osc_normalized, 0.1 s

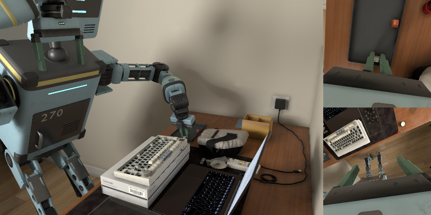R 400 -149 1216, 1 0 -100, 0 -100 0, 110. L 414 469 770, -4 31 -95, 99 14 0, 17. Base. Camera 1073 -561 1319, -59 75 -31, 79 61 -2

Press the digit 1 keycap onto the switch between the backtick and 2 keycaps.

[0.000, 0.000, 0.000, 0.000, 0.000, 0.000, -1.00, 0.000, 0.000, 0.000, 0.000, 0.000, 0.000, 0.75, 0.000, 0.000, 0.000]
